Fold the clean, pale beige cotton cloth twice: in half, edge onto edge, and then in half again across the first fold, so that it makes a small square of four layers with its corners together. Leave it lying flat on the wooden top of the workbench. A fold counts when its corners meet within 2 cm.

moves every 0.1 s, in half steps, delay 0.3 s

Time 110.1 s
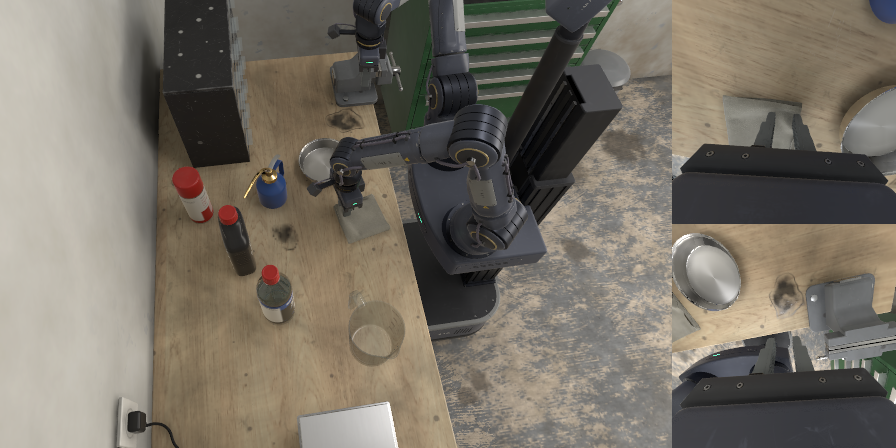C562 R532748487500600500496500600024e581701547 L519788410500600500465500594024e575679386

hold
hold
L501474498
L503446499500500500505
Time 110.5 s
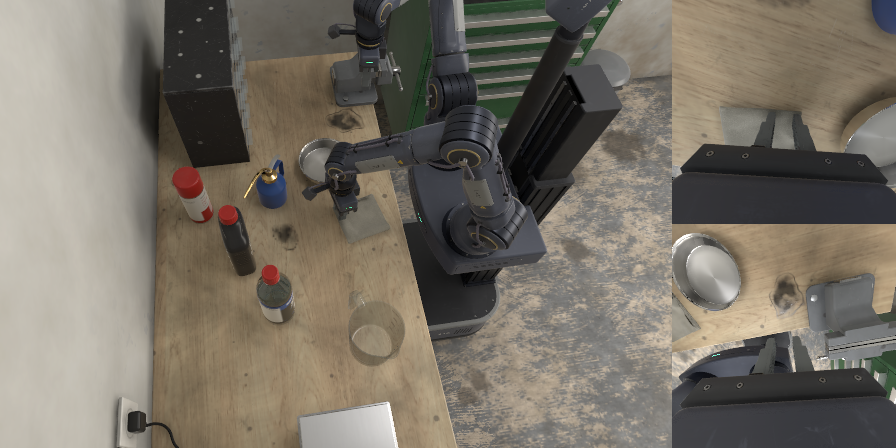C562 R532748487500600500496500600024e581701547 L516790409500600500465500594024e572681387

L516432505
L529432514500500500511
L546434524
L562436532500498500505
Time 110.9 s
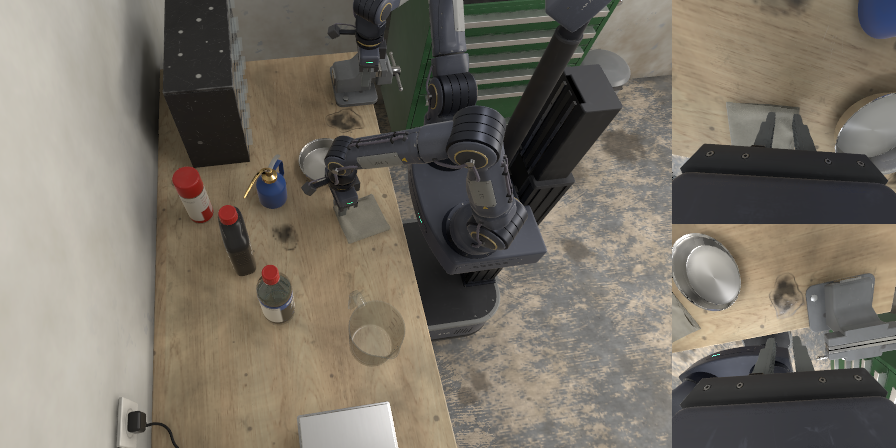C562 R532748487500600500496500600024e581701547 L516783409500600500465500594024e575679385

L574442540
L575450538
L572458536
L566464530
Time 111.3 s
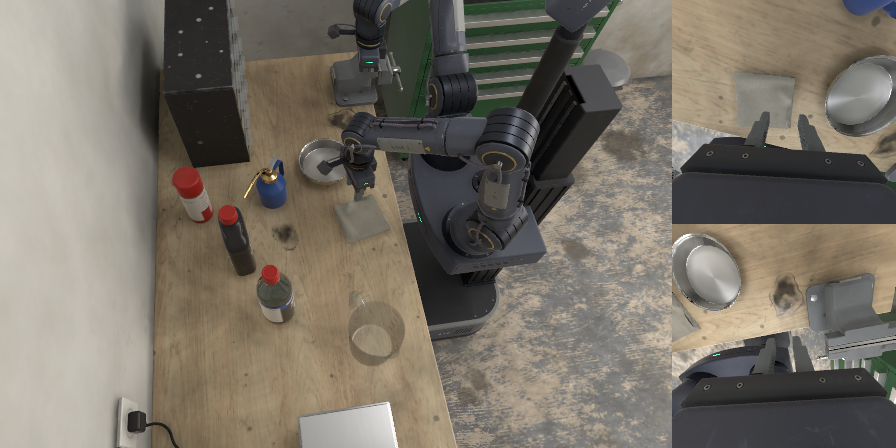C562 R532748487500600500496500600024e581701547 L527769415499600500464500593041e586675381

L542478517
hold
hold
hold
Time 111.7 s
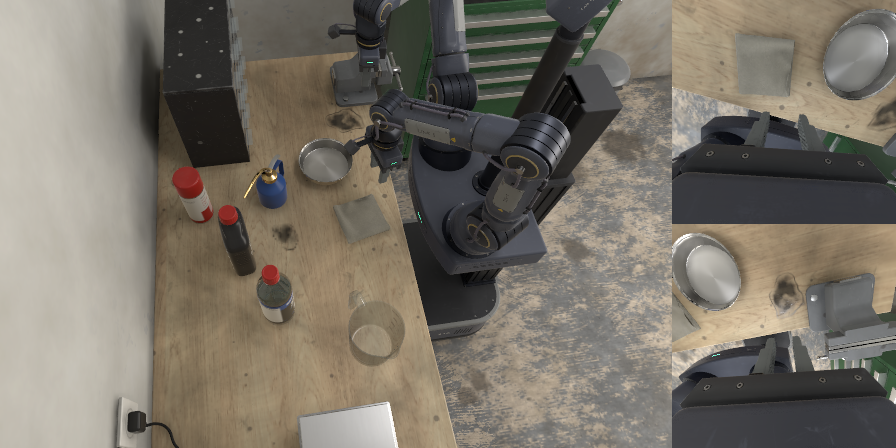C562 R532748487500600500496500600024e581701547 L541761422499600500464500593041e597673376

hold
hold
hold
hold
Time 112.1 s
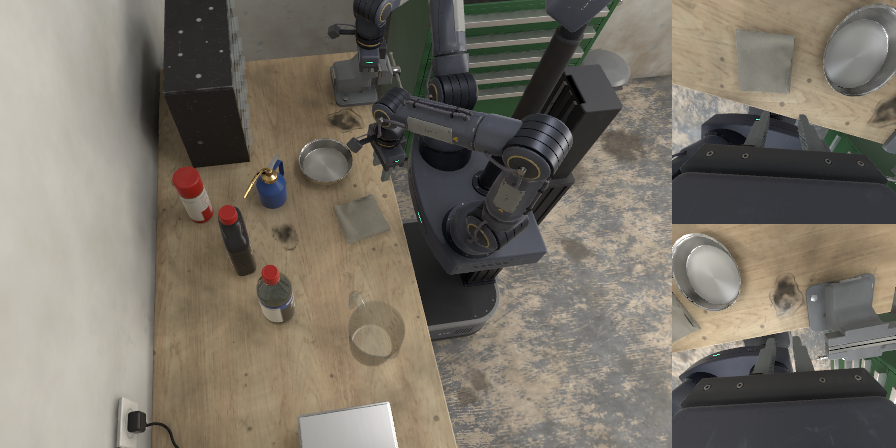C562 R532748487500600500496500600024e581701547 L541761422500600500464500593041e598673376

hold
hold
hold
hold
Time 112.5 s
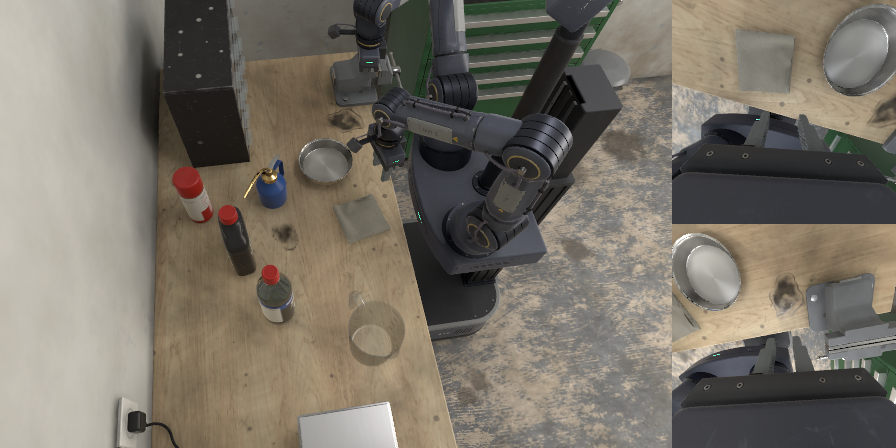C562 R532748487500600500496500600024e581701547 L541761422500600500464500593041e598673376

hold
hold
hold
hold
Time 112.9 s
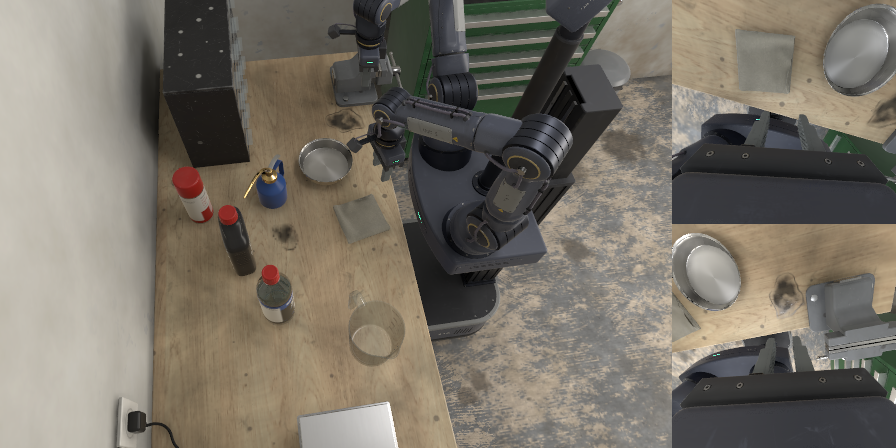C562 R532748487500600500496500600024e581701547 L541761422500600500464500593041e598673376

done
